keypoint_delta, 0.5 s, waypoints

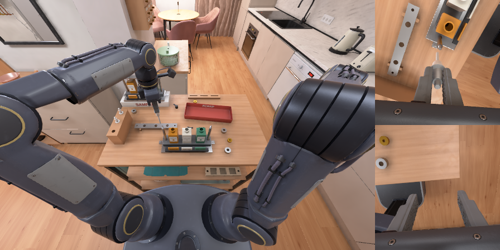R 419 423 304, 0 100 0, 100 0 0, 56. L -136 388 386, 0 100 1, 32 0 -95, 13. Base. Head 0 53. Camera 683, 0 80 61, 100 0 0

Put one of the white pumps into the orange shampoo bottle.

R500500500 L557553498495500503506500496 B500500500 E501500
